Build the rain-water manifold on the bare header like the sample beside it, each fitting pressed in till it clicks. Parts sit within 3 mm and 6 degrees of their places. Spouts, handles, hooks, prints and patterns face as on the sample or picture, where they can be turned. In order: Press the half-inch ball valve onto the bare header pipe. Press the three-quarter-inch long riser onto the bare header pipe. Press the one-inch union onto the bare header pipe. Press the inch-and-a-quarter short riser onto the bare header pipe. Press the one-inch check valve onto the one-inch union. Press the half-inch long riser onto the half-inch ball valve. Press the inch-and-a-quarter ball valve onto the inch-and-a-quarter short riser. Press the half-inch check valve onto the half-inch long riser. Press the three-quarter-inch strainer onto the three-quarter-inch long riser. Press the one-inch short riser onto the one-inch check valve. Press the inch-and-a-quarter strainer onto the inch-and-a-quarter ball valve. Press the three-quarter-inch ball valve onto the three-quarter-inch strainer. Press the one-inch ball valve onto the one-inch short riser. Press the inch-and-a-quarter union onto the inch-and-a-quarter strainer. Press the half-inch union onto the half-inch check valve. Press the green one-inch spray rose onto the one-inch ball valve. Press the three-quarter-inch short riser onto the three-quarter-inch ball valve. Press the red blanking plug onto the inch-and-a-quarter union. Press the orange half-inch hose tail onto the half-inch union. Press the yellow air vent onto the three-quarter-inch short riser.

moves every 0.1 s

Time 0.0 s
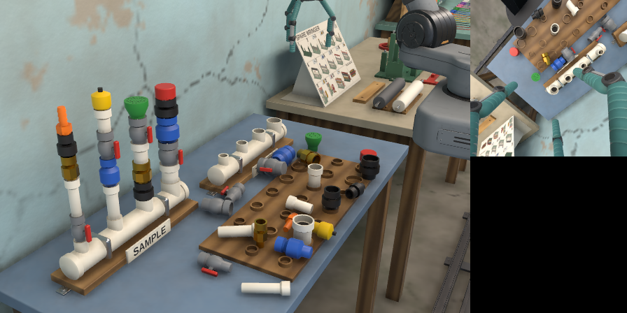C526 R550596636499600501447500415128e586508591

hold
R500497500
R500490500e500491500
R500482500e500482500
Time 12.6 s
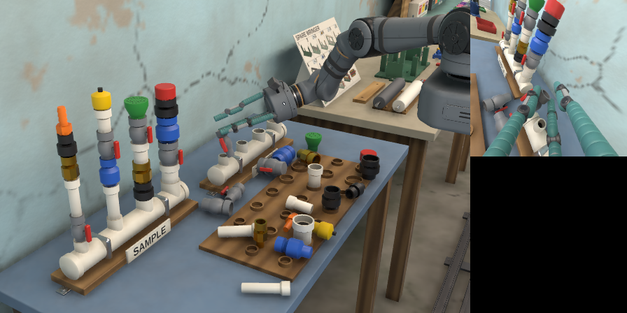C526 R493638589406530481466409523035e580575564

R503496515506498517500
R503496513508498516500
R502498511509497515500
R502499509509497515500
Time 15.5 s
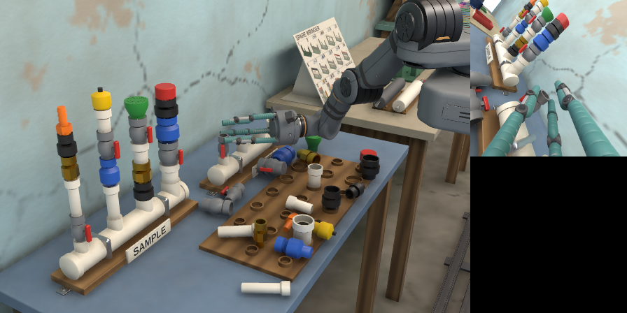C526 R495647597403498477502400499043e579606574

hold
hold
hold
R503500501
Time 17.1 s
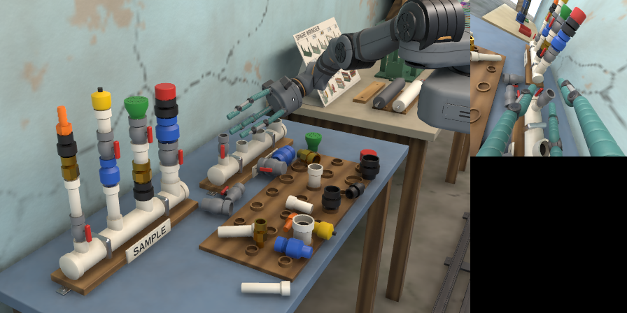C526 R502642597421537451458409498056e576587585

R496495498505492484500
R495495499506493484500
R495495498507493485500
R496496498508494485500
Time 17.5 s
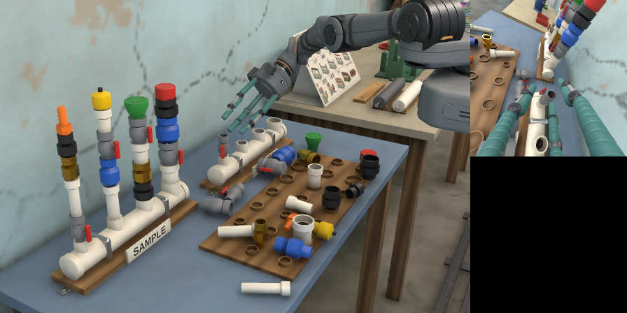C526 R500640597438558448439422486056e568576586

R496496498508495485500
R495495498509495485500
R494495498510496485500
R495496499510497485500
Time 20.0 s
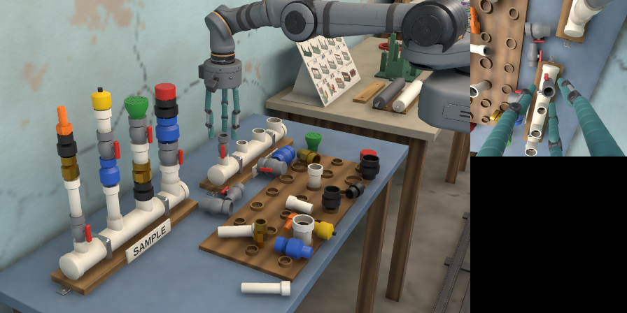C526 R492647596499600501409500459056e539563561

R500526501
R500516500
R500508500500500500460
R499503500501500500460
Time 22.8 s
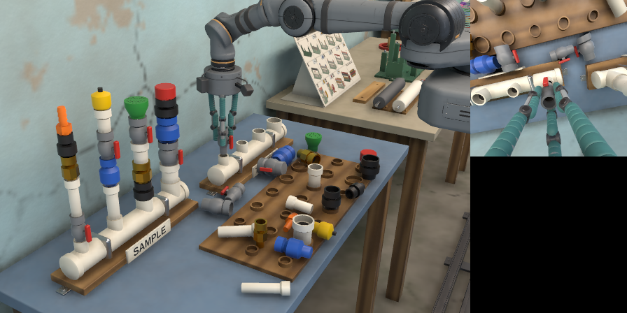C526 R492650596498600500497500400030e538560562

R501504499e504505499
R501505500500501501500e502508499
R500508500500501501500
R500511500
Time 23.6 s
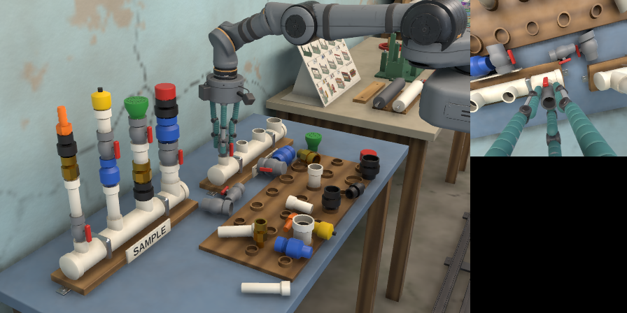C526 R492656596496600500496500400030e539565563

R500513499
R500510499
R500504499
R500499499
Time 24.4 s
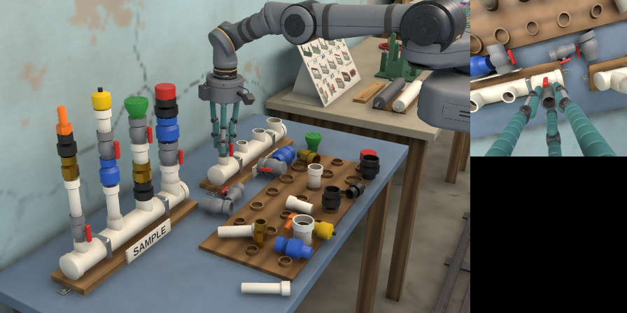C526 R492656596496600500496500400030e539564562

hold
hold
hold
hold
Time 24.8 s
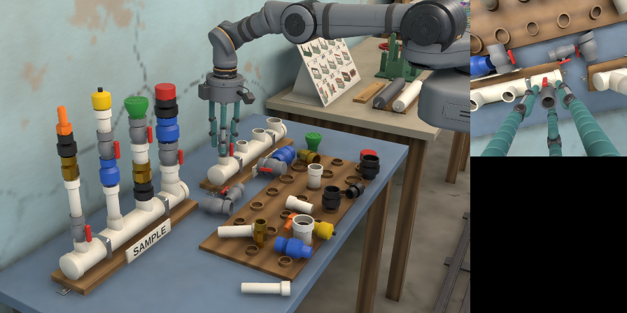C526 R492655596496600500497500400043e539564562

hold
R501497501
R500492501
R501484499
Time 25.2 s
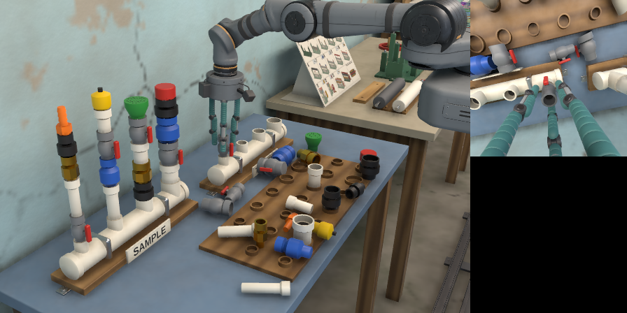C526 R492653596496600500497500400043e540562562

R502473497499500499500
R507468490498500497500
R515469481496499494500
R522475470494496492500e504477487
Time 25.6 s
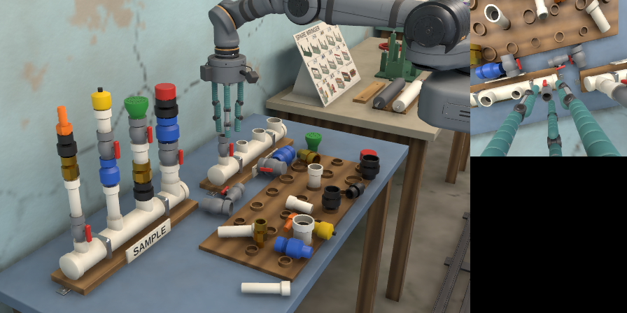C526 R497640590501600496498496400043e540552559

R526482463494493491500
R526488458494490491506
R524493460495486493500
R521497463496483495500e506491476
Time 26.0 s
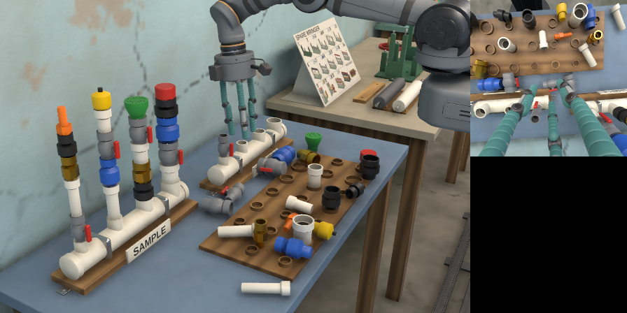C526 R506635573512599489514488402049e543544550

R517500466496482497500
R515502468497481498500
R512503471497481499500
R511505471497482499500
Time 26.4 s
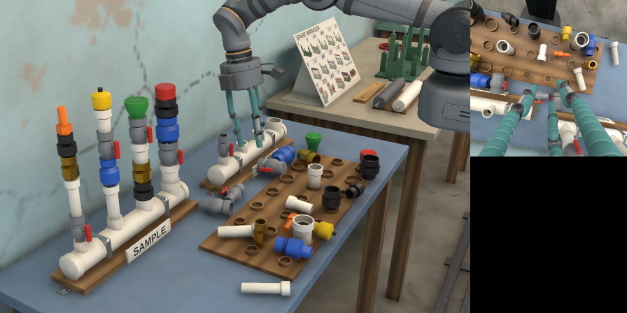C526 R512636559517598489541483410049e545541540

R510506472498482499500
R508507472498482500500
R507508473498482501500
R506510474498481501500
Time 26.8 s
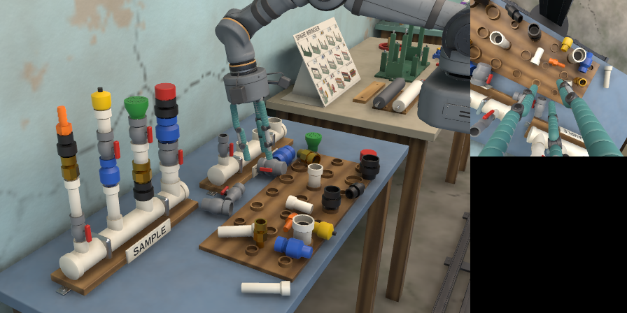C526 R515639547519598492564481425049e547539531

R505511475498481501500
R503512476498482501500e503505482
R502513477498482502500e505508482
R500515478498482503500
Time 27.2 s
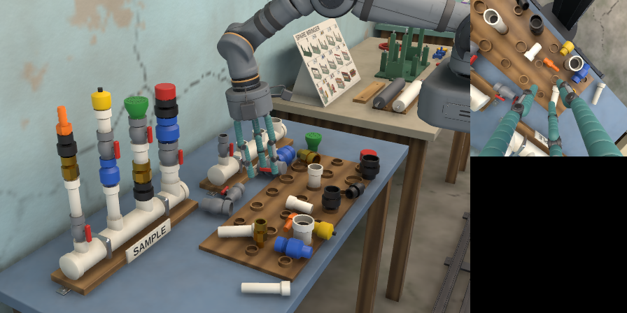C526 R515645537518598494583482447049e548541523

R499516479498482503500
R498518481498482503500
R495519481499482504500
R494521483499482505500
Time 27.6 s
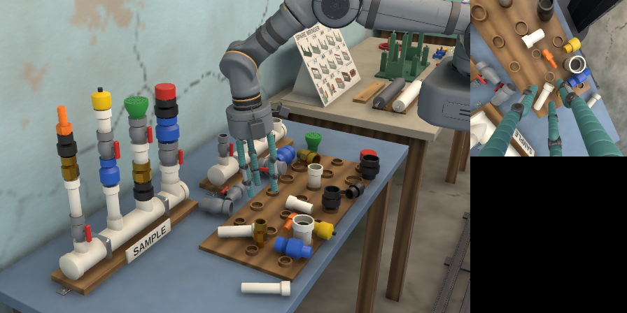C526 R513653528514599497595485472049e549545517

R492522485499482506500
R491524489499484506500
R490524492500486505500
R492521495500490504500
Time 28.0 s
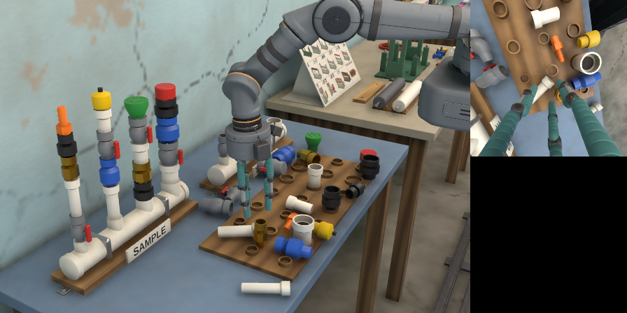C526 R510663524508600499600492495049e548551513

R495515497500494503500
R498509499
hold
hold
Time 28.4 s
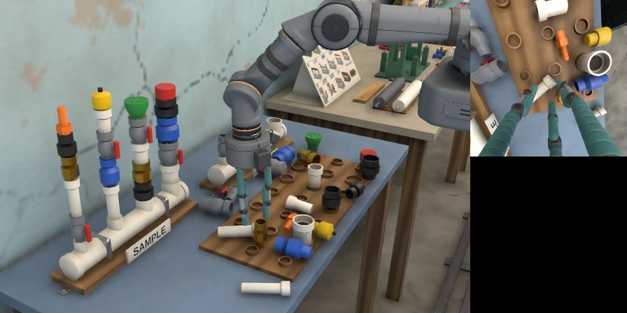C526 R509667524506600500600494498049e548554513

hold
hold
R501497501500500501500
R501495502
R500496502
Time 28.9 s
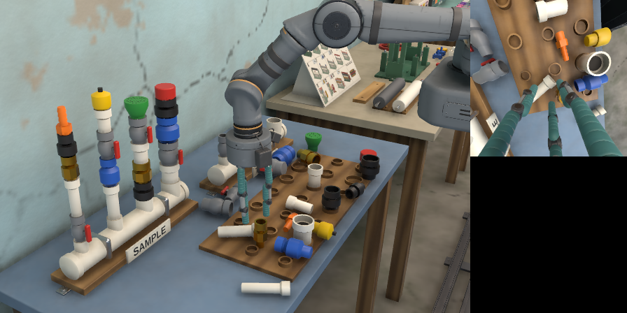C526 R509665524505600500600495498049e549553513

R500499502501499501500e499496501
R500503501e498498500
R500506500
hold
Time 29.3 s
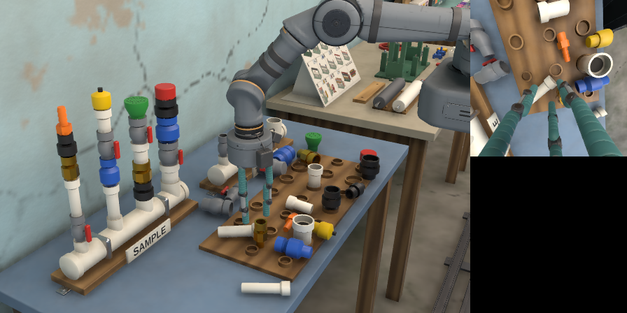C526 R509666524504600501600496499049e548553513

R500501501
hold
hold
R501505500
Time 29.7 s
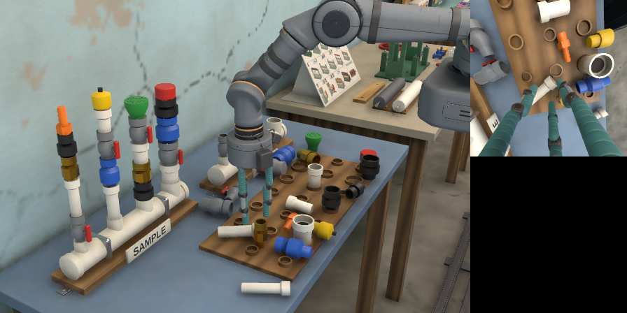C526 R509667525504600501600496499049e548553513

R501510500
R500516501
R500520501
R501520500
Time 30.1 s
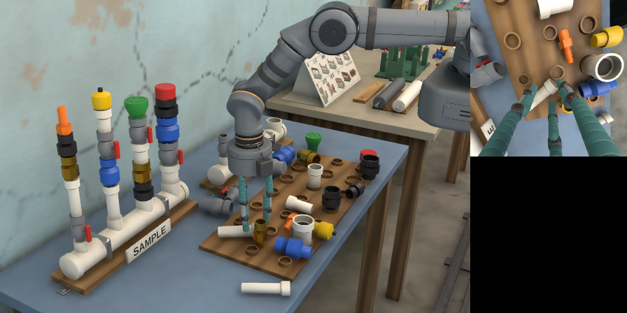C526 R509673525504600501600496499049e547558514

R501516500
R500510500
R500505500499500501460
R500502500499500501460
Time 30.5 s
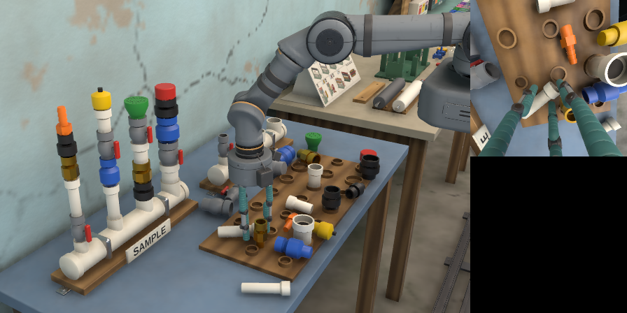C526 R509678525504600500600496499049e546562514

R501502500500500500460
R501501500500500500460
R500500500500500500462
hold
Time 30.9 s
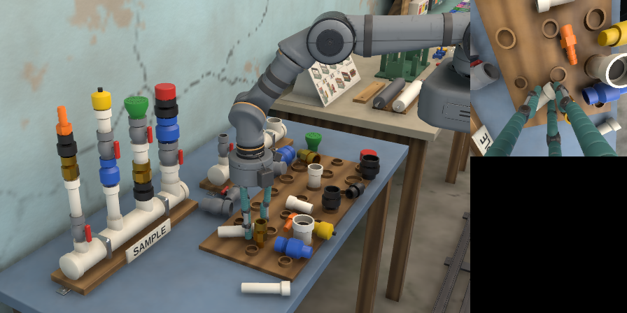C526 R510678525503600500600497499032e546562514

hold
hold
R500500500
R500497500
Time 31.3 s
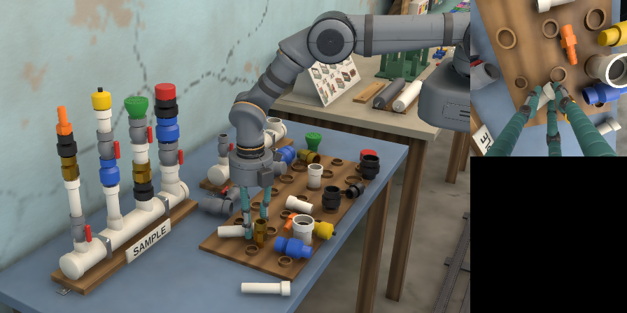C526 R509678525503600500600497499031e546562514

R500491500
R500480500
R500472500e507479499
R501472500
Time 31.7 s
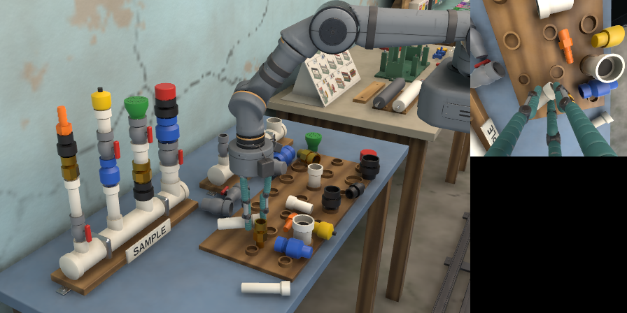C526 R510671525503600500600497499031e548555514

R500478500
R500489500
R499497500
hold
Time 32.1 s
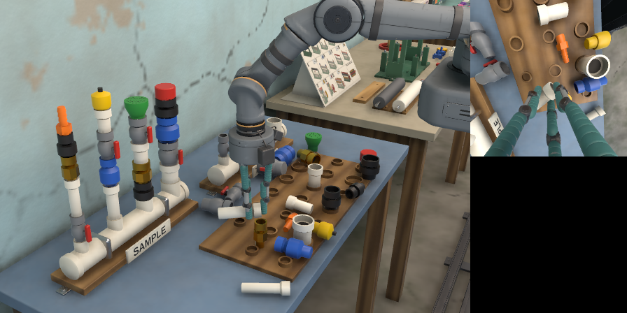C526 R510665525504600500600496499031e549551514

hold
R500499502499502500500
R500498504498505500500
R500497507496510499500
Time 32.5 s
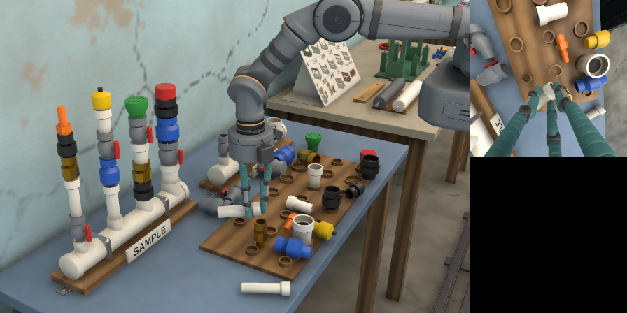C526 R510664526504600499600496495031e549551515

R500495509495514498500
R499494512494515499500
R499494513494516499500
R500494513493517499500
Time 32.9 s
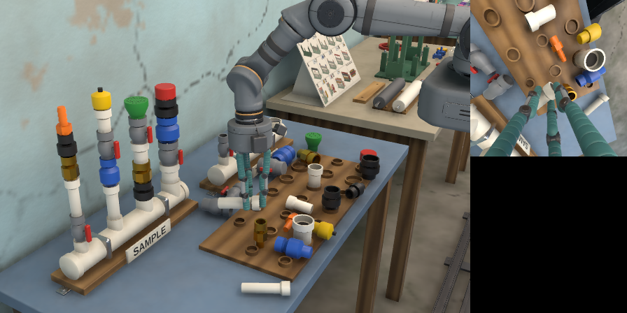C526 R510662530504599490596493474031e548550522

R500494513493517499500
R500494514493517499500e504501520
R499494514493517499500
R499493515493517499500
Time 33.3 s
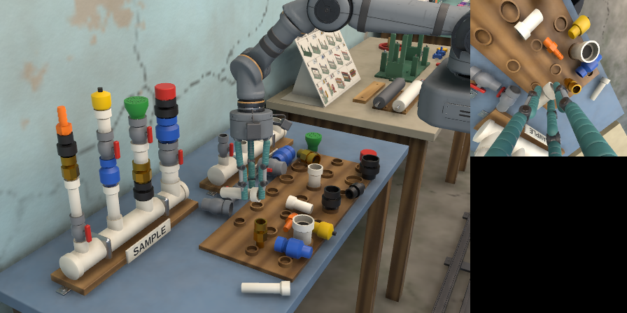C526 R510660536501598478586488451031e549550531

R499493516493517499500
R499494516493516499500
R499494516492516500500
R499494516492517500500
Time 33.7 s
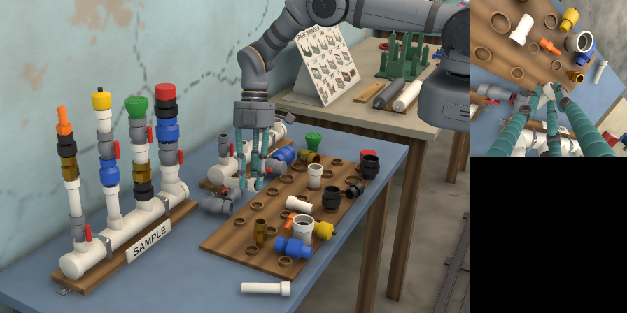C526 R510657543495595468572481433031e551549541

R499494517492517500500
R499494517492516500500
R499494518492516501500
R499494518492516501500
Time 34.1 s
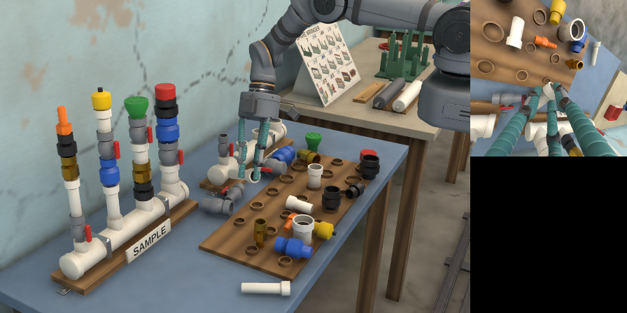C526 R510654551485590459553473420031e554549551

R499494518492516501500
R499493519492516501500
R498493519492516501500e513506518
R498494519491516502500e514508517
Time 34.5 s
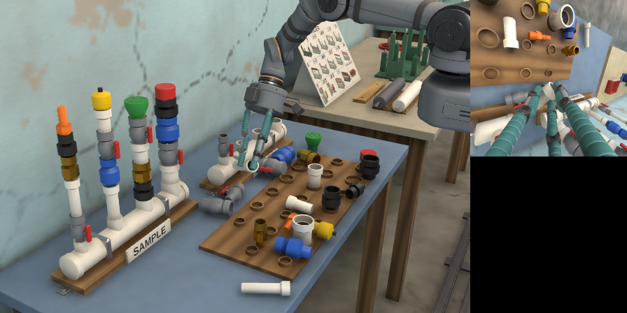C526 R509651559473584454533463413031e559551559

R499494519491516502500e512504518
R498494520491516502500e512503518
R498494520491515502500
R498494521491515503500
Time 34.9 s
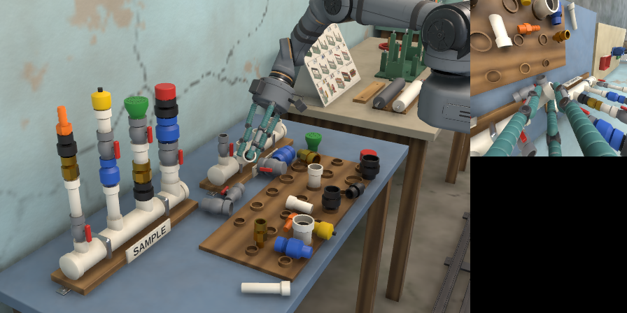C526 R509649568459577451514452413031e564553567

R498493521491516503500
R498494521491516503500
R499494521490515504500
R498494521490515504500
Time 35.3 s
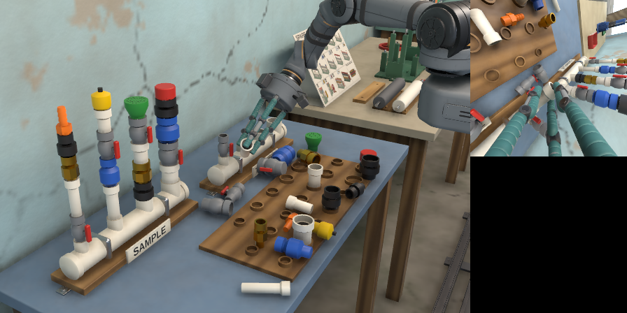C526 R509646577443567452497441420031e570556573

R498494521490515504500
R498494522490515504500
R499494522490515505500
R499494522490514505500
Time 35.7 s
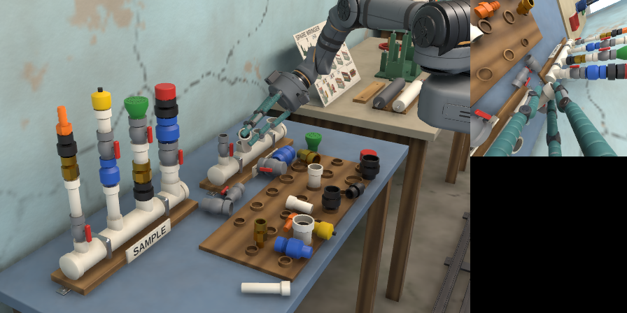C526 R509644586429556458485429432031e575560579

R498494521490514506500
R498494522490514506500
R499494522490514506500
R499494522489514506500
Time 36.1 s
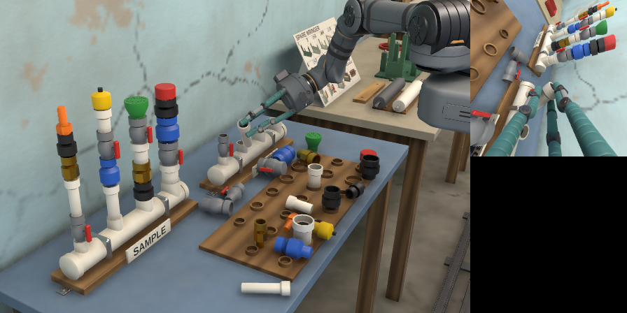C526 R508641595416543466479418447031e580565583

R498495521489513506500
R498496521489513507500
R499496521489513507500
R499496521489513507500
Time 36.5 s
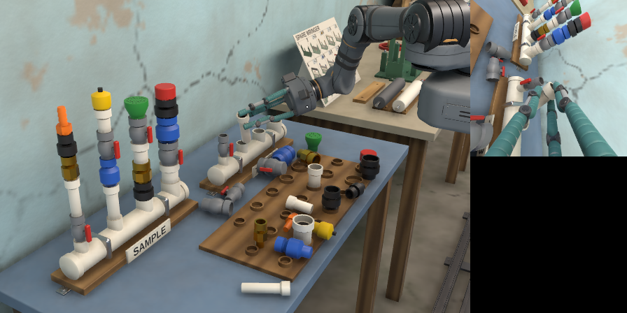C526 R508639605407529478480408466031e584571586

R499496520489512507500
R499496519489512507500
R499497518488512508500
R500498517488511508500
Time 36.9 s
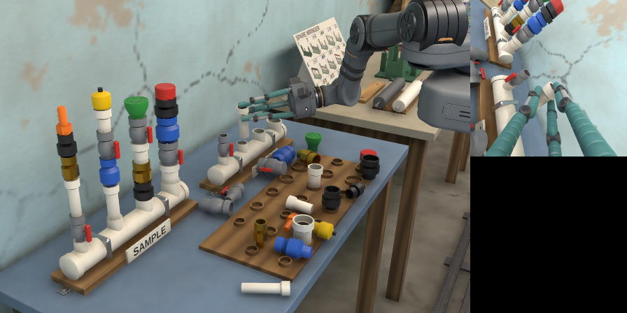C526 R508637613401515492487402486030e585577588

R500500515489510507500e502517498
R500505512491508505500e501517497
R499509507494505503500
R500510504497503502500
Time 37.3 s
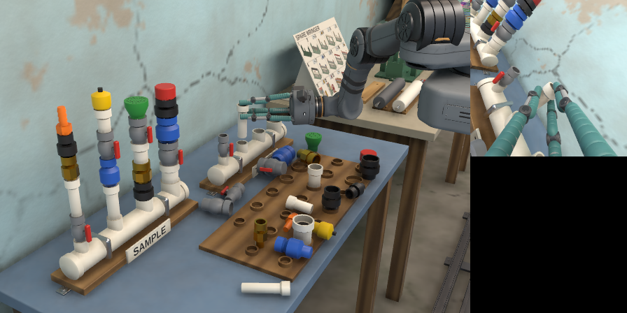C526 R508639618400505502495400500030e586585587

R500509502
R500505500
hold
hold
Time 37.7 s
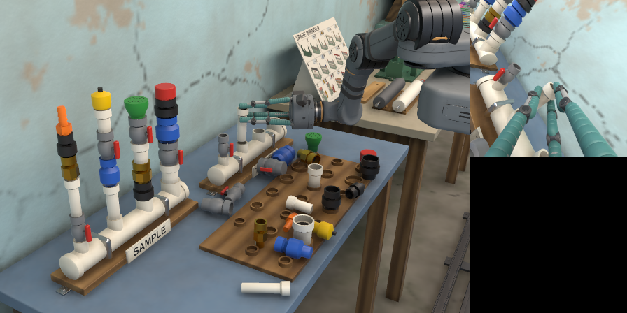C526 R508642619400504503496400500030e586587587

R500501499500500499500
R500503499500500498500
R500505499501500498500
R500508499
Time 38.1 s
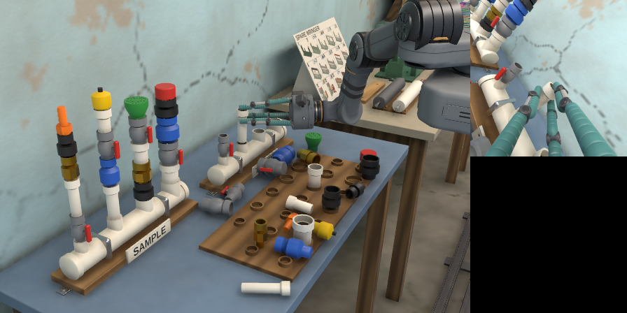C526 R508643618400507503493400500030e586587587

R500511500
R500513500
R500515500
R500516500
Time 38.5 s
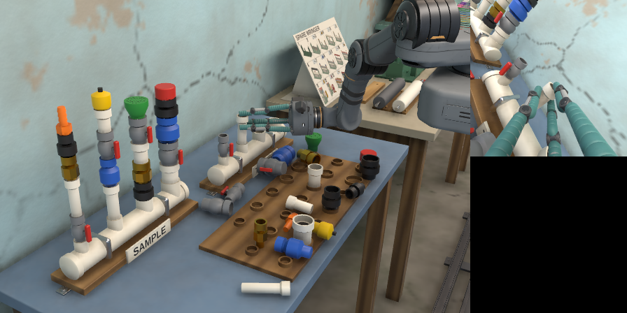C526 R508647618400506503494400500030e586592588

R500517499
R499518500
R498502502500500499500
hold
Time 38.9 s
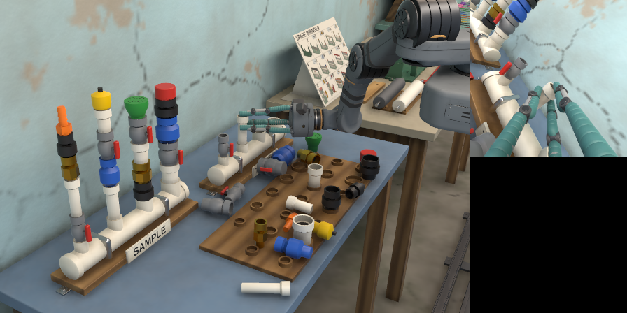C526 R508647618400504503496400500031e585593588

hold
hold
hold
R499502501
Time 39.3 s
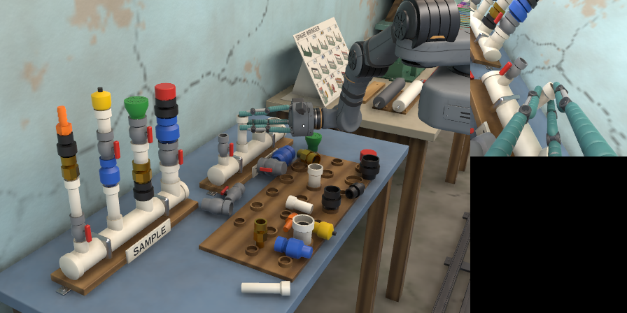C526 R508647618400505503495400500031e585593588

R499501501
R500500500
hold
R500499501500501499500
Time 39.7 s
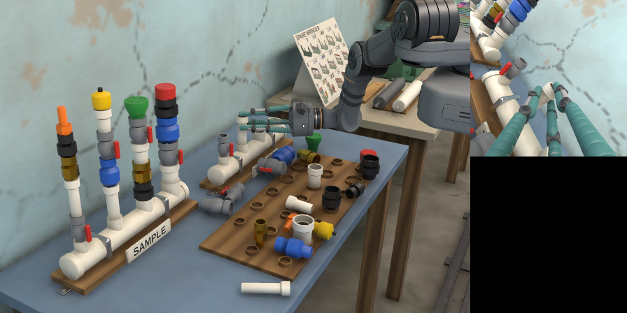C526 R508647618400505503495400500031e586592588

R500498501500501498500
hold
hold
R500498501500501501515
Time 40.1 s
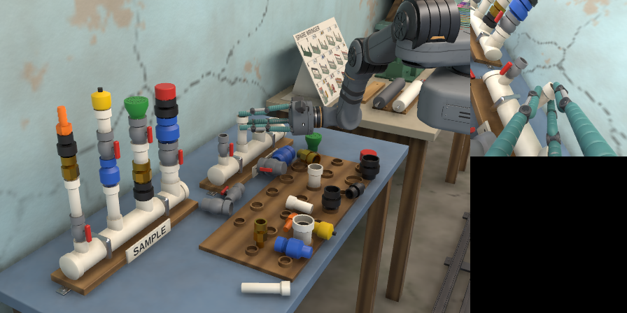C526 R508647618400507503493400500030e586590588

hold
hold
hold
R501501499
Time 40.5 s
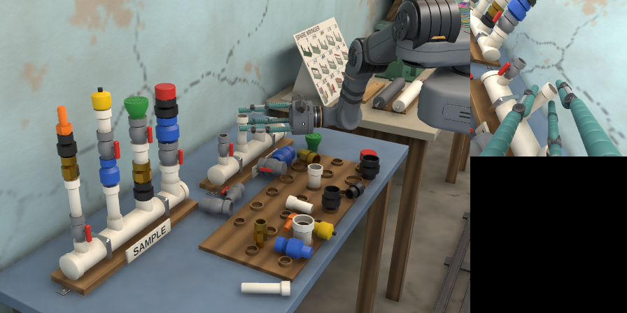C526 R508647618400506504494400500046e586590588

R505501499
R511500500
R519499499498499498500
R525498497496499496500
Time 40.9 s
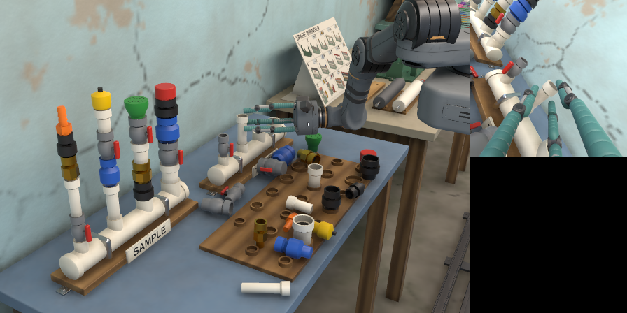C526 R513647618400508503492400501046e589589588

R523498493494499493500
R518499488491498490500
R514500484490498487500
R513500482490498485520
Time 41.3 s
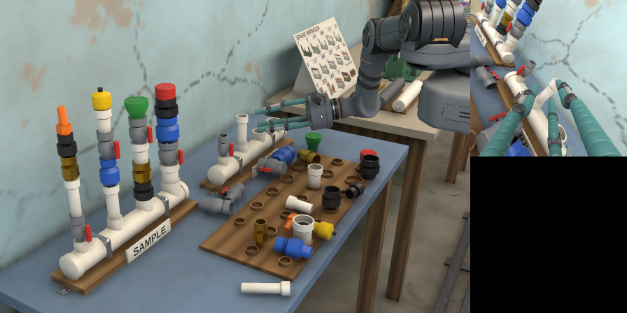C526 R521646613402521501479403513046e594576589

R514501480490498484500
R515501478491497483500
R517502476492497482500
R518503475493498482500
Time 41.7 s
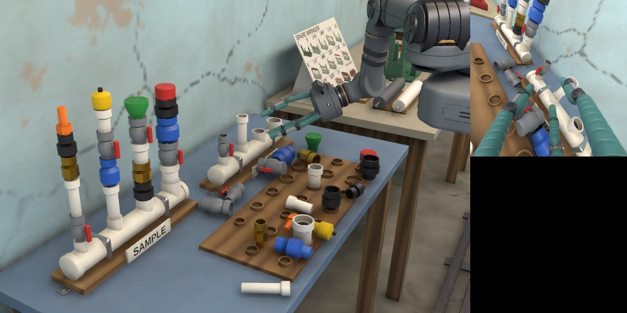C526 R528647604410544494456414526066e594559588

R519503473494498482500
R520503472495497482500
R521504471496497481500
R521505471497497481500
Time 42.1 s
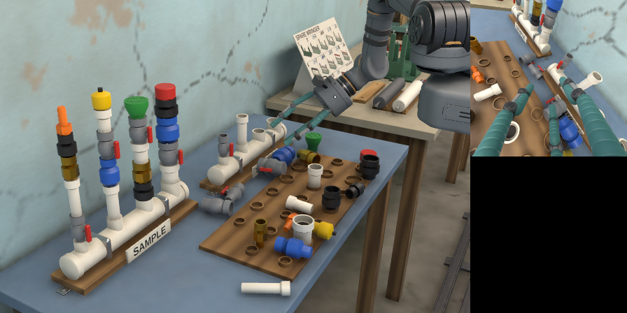C526 R536648592425565488435431531066e593543583

R521505470498497481500
R522506470499496481500
R522506470501495481500
R522506471502495481500
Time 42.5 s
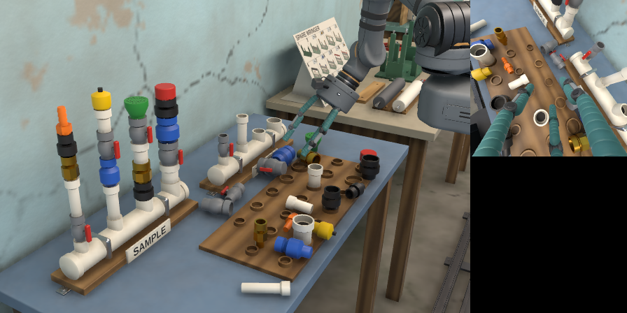C526 R545650579446583483417452529066e588532576

R522507472503495481500
R521507473504494481500
R520507474506494482500
R519508475507493483500
